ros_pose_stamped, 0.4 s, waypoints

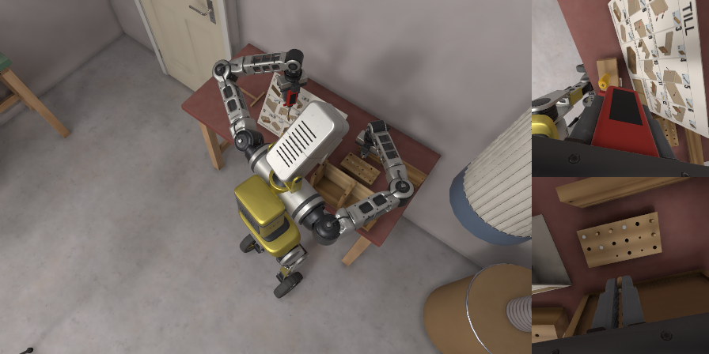R 491 -30 197, 1 0 -100, 23 -97 0, 6. L 326 307 400, -2 2 -100, 96 -29 -2, 42. Base. Camera -313 -388 1580, 25 35 -90, 79 -61 -2
right_pose: {position: {x: 0.4915, y: -0.0298, z: 0.1972}, orientation: {x: 0.993, y: 0.117, z: 0.004, w: 0.001}}
right_gripper: {position: 0.0062}
left_pose: {position: {x: 0.3257, y: 0.3075, z: 0.3998}, orientation: {x: -0.803, y: -0.596, z: 0.002, w: 0.012}}
left_gripper: {position: 0.0418}
base: {forward: 0.0000, left: 0.0000, turn_left: 0.000}

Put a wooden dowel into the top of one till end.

right_pose: {position: {x: 0.3706, y: 0.0354, z: 0.2080}, orientation: {x: 0.993, y: 0.117, z: 0.001, w: 0.001}}
right_gripper: {position: 0.0001}
left_pose: {position: {x: 0.3255, y: 0.3073, z: 0.4010}, orientation: {x: -0.803, y: -0.596, z: 0.001, w: 0.012}}
left_gripper: {position: 0.0319}
